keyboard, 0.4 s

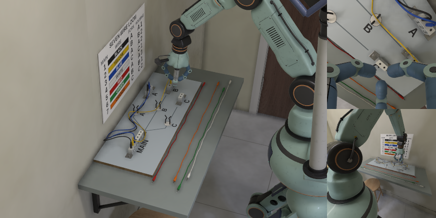R 67 1132 1662, -7 100 3, 8 -2 100, 20, tips 0 -18 132, 16 9 132, -16 9 133. Base. Camera 1254, 1 61 79, 100 -2 0

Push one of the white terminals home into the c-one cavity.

> d83 w54 k3 e39
